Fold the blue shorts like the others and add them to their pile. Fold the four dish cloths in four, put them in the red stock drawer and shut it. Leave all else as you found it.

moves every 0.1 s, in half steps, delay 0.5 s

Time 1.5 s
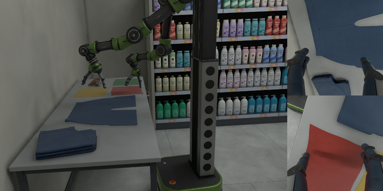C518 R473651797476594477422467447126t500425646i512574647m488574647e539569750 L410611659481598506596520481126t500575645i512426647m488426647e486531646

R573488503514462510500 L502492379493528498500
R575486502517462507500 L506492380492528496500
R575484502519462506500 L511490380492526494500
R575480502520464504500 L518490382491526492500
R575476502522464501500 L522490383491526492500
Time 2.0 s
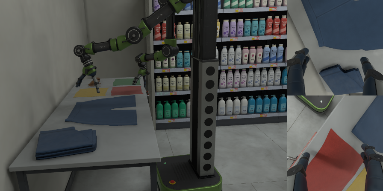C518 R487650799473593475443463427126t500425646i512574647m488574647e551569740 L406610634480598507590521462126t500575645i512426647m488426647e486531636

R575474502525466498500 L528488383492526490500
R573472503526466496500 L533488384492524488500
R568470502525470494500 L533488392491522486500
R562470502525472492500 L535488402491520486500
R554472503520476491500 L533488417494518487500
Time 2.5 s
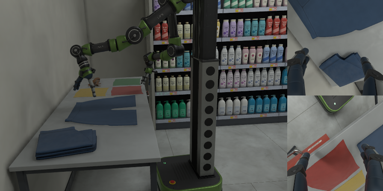C518 R502646800475595479466471410126t500425646i512574647m488574647e559567727 L408608610485599505582515444126t500575645i512426647m488426647e486530627

R546476504518480492500 L530490431494516489500
R535480505515486493500 L525490447495512491500
R527484504511490496500 L520492460496508493500
R520490502508494497500 L515494474
L510496486499502498500
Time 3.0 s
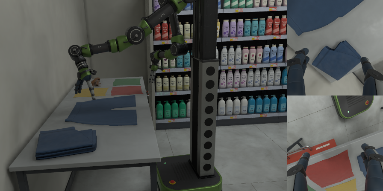C518 R516641801482598491486489402126t500425646i512574647m488574647e562563714 L415606588495600502573505431126t500575645i512426647m488426647e487530618

hold
hold
hold
hold
hold
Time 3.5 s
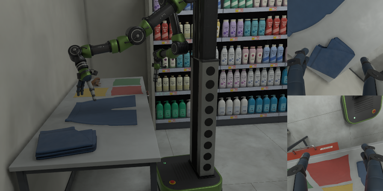C518 R521638801486599498493497400126t500425646i512574647m488574647e563561709 L418605580500600500569500427126t500575645i512426647m488426647e488530615

R503500501 L505496503
R504500501
L505496503
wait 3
R496502508498502501500 L501500502499498503500
R488506515496502501500t500501500 L497504503500494506500t500499500i500501500m500501500
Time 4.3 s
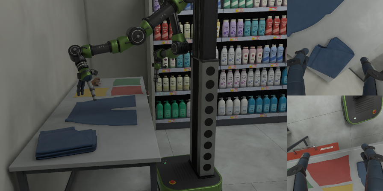C518 R521638801486599498493497400126t500425646i512574647m488574647e563561709 L418605580500600500569500427126t500575645i512426647m488426647e488531615

R479510524494506502500t500504502i500497501m500497501 L493508504499490511500t500495501i500504501m500504501
R467514532491508505500t500503500i500497500m500497500 L491510505499486515500t500497500i500503500m500503500
R454516539488512508500t500507502i500495502m500495502 L487514506499480517500t500494502i500504501m500504501
R441514543487516511500t500501499i500498499m500498499 L484518508499476522500t500499499i500502499m500502499
R424512544484518514500t500503501i500497501m500497501 L481522506500470525500t500495501i500504501m500504501
R411508542482522516500t500511503i500491502m500490502 L479524505501466529500t500500499i500501499m500501499
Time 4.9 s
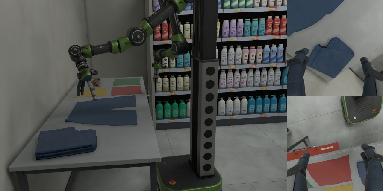C518 R520638802486599497492496400126t500426646i512574647m488574647e562562712 L418606580498600500570501428126t500575646i512427647m488427647e489531615

R401502537481524519500t500501500i500501500m500501500 L479522505502462531500t500496501i500503501m500503501
R396498529482524521500t500507501i500494501m500495501 L479520505502460531500t500489502i500509502m500509502
R393492521482526521500t500495497i500502498m500503498 L482520504501460529500t500499500i500501500m500501500
R392488513480526522500t500498497i500500498m500500498 L484518501503460528500t500493501i500506501m500506501
R391484503479526520500t500498498i500500498m500500498 L485516501504458526500t500503498i500498498m500498498
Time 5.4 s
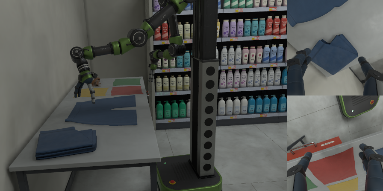C518 R508641810478597490483486402120t500431647i512569648m488568648e557567726 L414609581484599498579511440119t500568646i512432647m488432647e491534616

R391482494477526520500t500502499i500498499m500498499 L487516500504458526500t500497500i500502500m500502500
R392482486477528518500i500499500m500499500 L489514499504456524500t500487501i500510501m500510501
R396480478477530518500t500511502i500492502m500492502 L493514498506456523500t500500499i500500499m500500499
R399480468477530518500t500502500i500498500m500498500 L496514499508456523500t500495500i500504500m500504500
R402480459474530517500t500510501i500491501m500491501 L497512499508456523500t500505497i500498498m500498498
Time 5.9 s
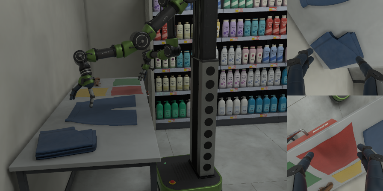C518 R486640815463591482469470410114t500434646i512565647m488565647e550569740 L409614582465593492589530464108t500562647i512437648m488437648e494538616

R405480449473532515500t500499499i500500499m500501499 L499512498507456521500t500499500i500501500m500501500
R410482439473534513500t500502500i500499500m500499500 L504512499509456520500t500490500i500508500m500508500
R418482430472534511500t500512500i500491500m500491500 L504510499508456518500t500499500i500501500m500501500
R426486424472534510500t500502499i500497499m500497499 L508512497510456518500t500492500i500506500m500506500
R435488418468536506500i500498499m500498499 L510512499512454517500t500504499i500499499m500499499
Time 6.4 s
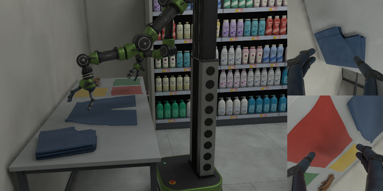C518 R463637810447582478457451424102t500441647i512560648m488560648e543569748 L406617581454587482589546494099t500557647i512441648m488441648e498542616

R440490415470536504500t500502500i500498500m500498500 L510512499512454517500t500501499i500501499m500501499
R447490412469536502500t500510500i500493500m500493500 L513512500511454515500t500503499
R451492411471536501500t500500499i500500499m500500499 L515512501513454513500t500499500i500502500m500502500
R456492407470536499500t500505500i500495500m500495500 L516512503515454512500t500495500i500504500m500504500
R462494405470536497500t500498500i500499500m500498500 L520514504515454512500t500497500
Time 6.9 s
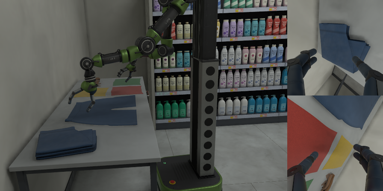C518 R445633797435573477446435447087t500448646i512553647m488553647e540569749 L406620581450582472579557524089t500552646i512446647m488446647e502546617

R470496403471536495500 L520514504514454510500t500493500i500506500m500506500
R478498402470536493500t500501500i500497500m500497500 L521514506516454509500t500499500i500503500m500503500
R485498399472536491500t500504500 L524516509518454509500t500495500i500504500m500504500
R492500399472536486500t500502500m500497500 L524514509518456509500t500499500i500501500m500501500
R500502399473536484500t500505500i500496500m500496500 L525514511517456507500t500496500i500503500m500503500
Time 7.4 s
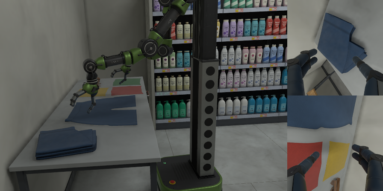C518 R434632779429568480436426477082t500451646i512550647m488551647e539569748 L409623581453580463560560553086t500552646i512448647m488448647e506549618

R508506398475534481500t500512499i500490500m500490500 L525516513519456506500t500500499i500501500m500501500
R518506397474534479500t500502500i500498500m500498500 L526516515518454504500t500496500i500503500m500503500
R527508398475532477500t500509499i500492500m500492500 L528514516520454504500t500499500i500503500m500503500
R536508399479532475500t500497500i500501500m500501500 L530514520520454504500t500495500i500504500m500504500
R544510399480532473500t500499500i500499500m500499500 L530514521522456503500t500498500
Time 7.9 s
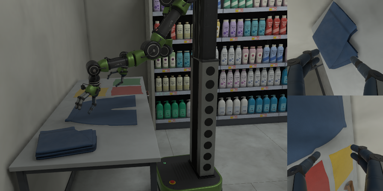C518 R430632758429569485430430510075t500454646i512547647m488547647e540569746 L413626582461582458535556575077t500547646i512453647m488453647e510552618

R551510401482530470500 L529514524522456501500t500494500i500504500m500504500
R559510404484530470500t500501500i500498500m500498500 L529514524523456501500t500499500
R567508410485528467500t500501500 L528514527523456501500t500495500i500503500m500503500
R573508415489526466500t500502500i500497500m500497500 L527512529523458501500t500499500i500503500m500503500
R578506419490524465500t500505500i500497500m500497500 L527512531525458498500t500496500
